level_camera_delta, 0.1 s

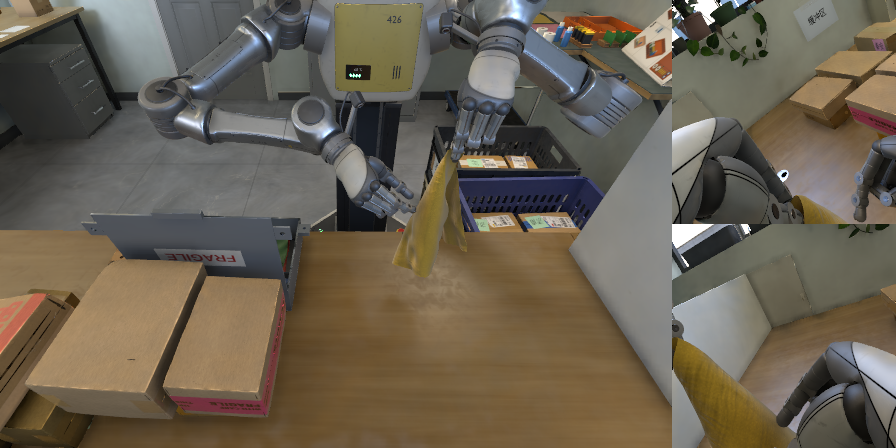R 128 407 487, 85 53 -6, -7 0 -100, 11, tips 15 31 134, 16 70 136, 7 47 80, -11 43 71. L 192 299 478, -12 99 -11, 25 13 96, 0, tips 17 -44 135, 18 -56 136, 7 -48 68, -11 -46 60. Base. Camera 682, -1 69 72, 100 1 0

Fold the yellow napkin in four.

R500500500500500500499t500500500i500500500m500500500r500500500 L500500500500500500501t502481493i503516494m500500500r500501501 B500500500
